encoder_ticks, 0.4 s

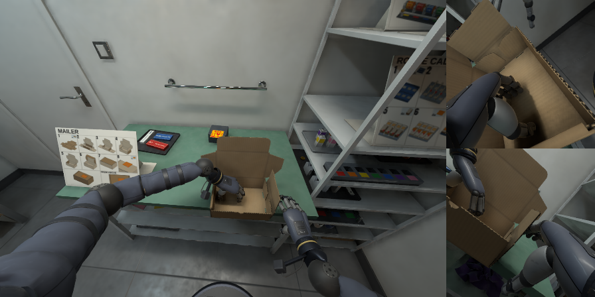R joints -14 54 -40 131 -48 -46 85, 409 -191 866, 59 10 -80, 79 13 60, 96, tips 15 -12 123, 21 106 124, 4 106 125, -13 107 121, -28 105 102. L joints 55 28 -77 87 83 -53 -41, 486 5 817, 1 -1 -100, -2 100 -1, 63, tips 16 -7 124, 21 -85 126, 4 -85 125, -12 -86 122, -27 -88 109. Torso joints 722. Base. Head 5 42. Camera 131 6 1441, 74 6 -67, 9 -100 0
1889,2658,1597,3541,1500,1528,3013,96,15,-12,123,21,106,124,4,106,125,-13,107,121,-28,105,102,2670,2362,1174,3036,2989,1442,1582,63,16,-7,124,21,-85,126,4,-85,125,-12,-86,122,-27,-88,109,722,0,0,2048,2104,2524

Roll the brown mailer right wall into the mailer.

2138,2763,1511,3600,1951,1510,2791,96,15,-12,123,22,107,124,4,106,125,-13,107,121,-28,105,102,2662,2359,1170,3020,2991,1446,1567,61,15,-9,124,21,-84,125,4,-85,125,-12,-86,122,-27,-88,109,722,0,0,2048,2104,2524
